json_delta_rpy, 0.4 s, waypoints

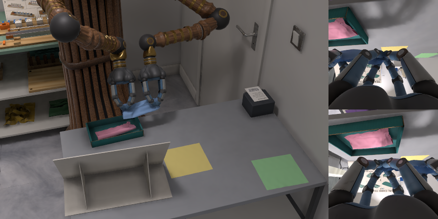R 511 -92 127, 60 -20 -77, 75 49 45, 7, tips 0 -13 176, 11 -1 175, -1 13 176, -13 0 174. L 557 43 126, 60 -20 -78, -29 85 -44, 6, tips 0 12 177, 11 2 177, -1 -13 177, -11 -1 177. Base. Camera 1887 -675 1296, -68 39 -62, 50 86 -1

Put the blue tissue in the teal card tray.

{"right": {"position": {"x": -1.2, "y": -70.0, "z": -5.8}, "rotation": {"roll": 0.4, "pitch": 2.3, "yaw": -0.8}, "grip": 0.00, "thumb": {"thumb_x": 0.0, "thumb_y": 1.8, "thumb_z": -1.0}, "index": {"index_x": -3.6, "index_y": 1.7, "index_z": -2.0}, "middle": {"middle_x": 1.2, "middle_y": -5.8, "middle_z": -3.1}, "ring": {"ring_x": 3.0, "ring_y": -0.3, "ring_z": -1.7}}, "left": {"position": {"x": 0.9, "y": -70.3, "z": -5.3}, "rotation": {"roll": 0.3, "pitch": 1.8, "yaw": -1.2}, "grip": 0.00, "thumb": {"thumb_x": 0.0, "thumb_y": -4.7, "thumb_z": -2.9}, "index": {"index_x": -9.3, "index_y": -1.7, "index_z": -5.1}, "middle": {"middle_x": 1.7, "middle_y": 9.0, "middle_z": -5.1}, "ring": {"ring_x": 7.7, "ring_y": 1.6, "ring_z": -4.4}}, "base": {"forward": 0.1, "left": 0.0, "turn_left": 0.0}}
